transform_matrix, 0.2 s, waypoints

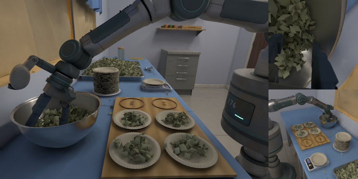R 892 131 83, 47 39 -79, 62 49 61, 82. Base. Camera 617 531 342, -6 -94 -33, -100 5 3
matrix: -0.625 0.620 0.474 0.892 0.781 0.489 0.389 0.131 0.009 0.613 -0.790 0.083; gripper: 0.082
base: 0.000 0.000 0.000

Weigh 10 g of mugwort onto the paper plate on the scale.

matrix: -0.623 0.621 0.477 0.892 0.782 0.488 0.387 0.130 0.008 0.614 -0.789 0.058; gripper: 0.065
